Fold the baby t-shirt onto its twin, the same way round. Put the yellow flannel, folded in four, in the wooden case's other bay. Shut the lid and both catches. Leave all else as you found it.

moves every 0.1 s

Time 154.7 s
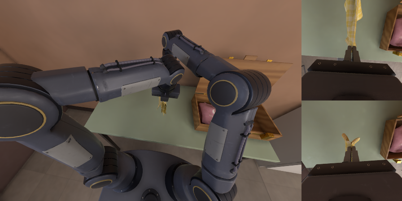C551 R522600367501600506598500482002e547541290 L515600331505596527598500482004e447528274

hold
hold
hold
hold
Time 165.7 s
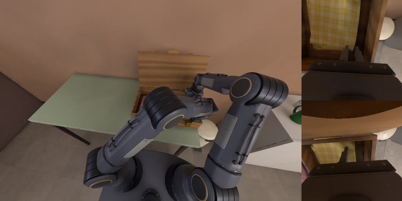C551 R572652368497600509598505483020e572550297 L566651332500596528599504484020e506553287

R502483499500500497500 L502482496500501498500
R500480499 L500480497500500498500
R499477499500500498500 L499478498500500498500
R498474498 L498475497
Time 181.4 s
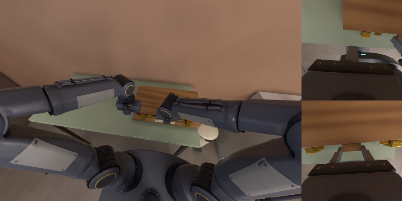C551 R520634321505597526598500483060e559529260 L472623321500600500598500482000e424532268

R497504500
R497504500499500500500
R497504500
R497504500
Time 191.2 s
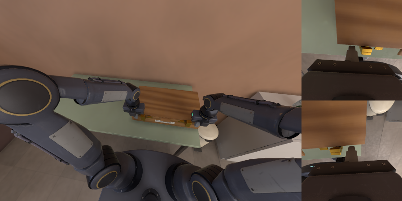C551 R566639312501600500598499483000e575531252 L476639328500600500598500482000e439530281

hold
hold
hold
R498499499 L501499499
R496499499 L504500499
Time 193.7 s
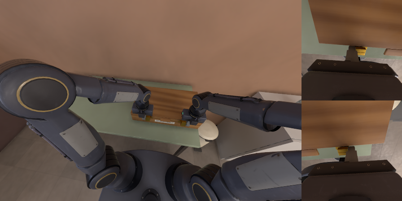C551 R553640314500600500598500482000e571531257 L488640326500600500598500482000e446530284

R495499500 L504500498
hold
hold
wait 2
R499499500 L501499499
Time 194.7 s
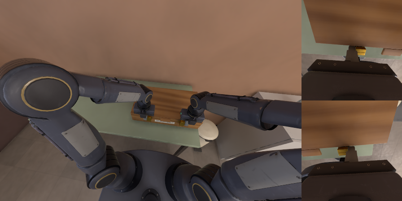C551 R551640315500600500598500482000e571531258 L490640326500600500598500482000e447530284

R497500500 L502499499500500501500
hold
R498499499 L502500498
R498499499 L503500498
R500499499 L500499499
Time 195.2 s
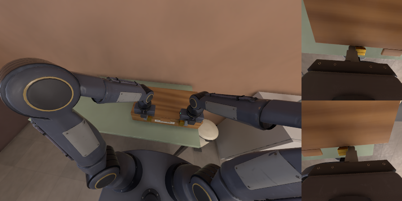C551 R551640315500600500598500482000e571531258 L490640326499600500599501483000e448530284

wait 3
L500500499
hold
hold
R499500499
hold
R498500499
R497500499
hold
R500500499
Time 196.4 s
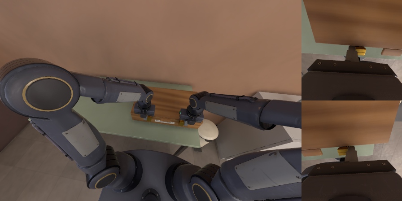C551 R551640315500600500598500482000e571531258 L490640326499600500598501483000e448530284

hold
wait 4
R501498498 L497499499
R504497498 L495497499
R507494497 L492493499
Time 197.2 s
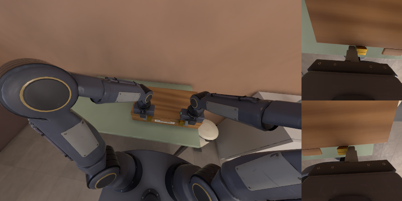C551 R552639314500600500598500483000e571531257 L489639326499600500598501482000e447530284

R508490496 L490490499
R508482496500500499500 L488483499500500499500
R508477496 L488477499
R507473496 L488473499
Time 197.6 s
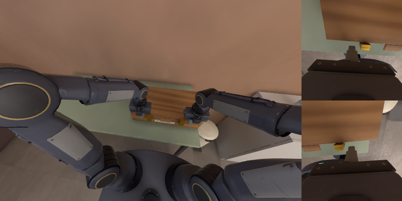C551 R555634313500600500598500483000e574531250 L485634326500600500598500482000e439530279

R508471496500500500525 L489471499500500501525
R508472496 L488472499
R508475496500500500540 L487475499500500500540
R508476496500500500540 L486476500500500500540
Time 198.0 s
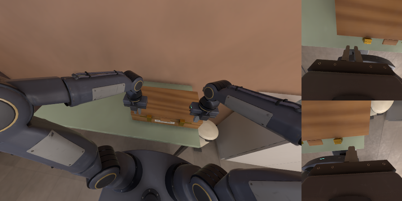C551 R559621312500600500598500483002e577532242 L479621326500600500598500482021e431530273

R509475496500500500540 L486475500500500500540
R509475496499500500540 L485476500500500500538
R509475497500500500540 L484476500500500500540
R509477497500500500540 L484476501500500500534
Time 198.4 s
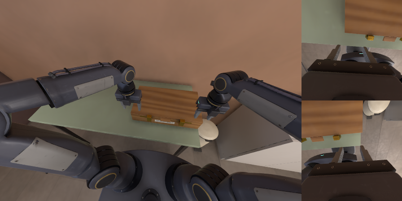C551 R563610310500600500598500483059e580533236 L473610326500600500598500482078e424532268

R509478497500500500540 L485477501500500500532
R507482497500500499536 L487482501
R505487498 L490487500
R503493499500500500500 L494493499500500501500
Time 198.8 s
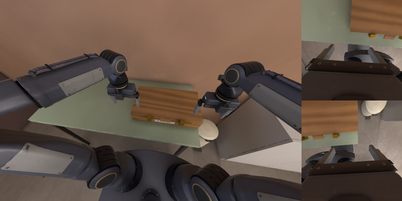C551 R566602309500600500598500483110e581534233 L467602327501600500598499482110e420533265

hold
hold
hold
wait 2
R500499500
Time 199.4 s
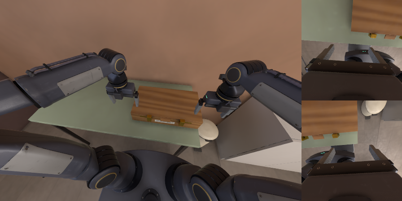C551 R566602309500600500598500483110e581534233 L467601327500600500598500482110e420533265

hold
hold
hold
hold
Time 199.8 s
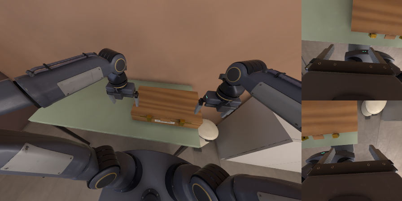C551 R566601310500600500598500483110e581534233 L467601327500600500598500482110e420533265

hold
hold
hold
hold
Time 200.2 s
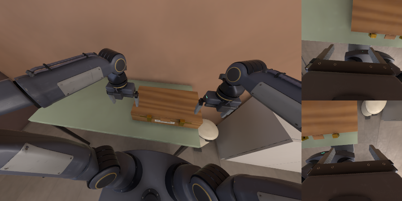C551 R566601310500600500598500483110e581534233 L467601327500600500598500482110e420533265

done
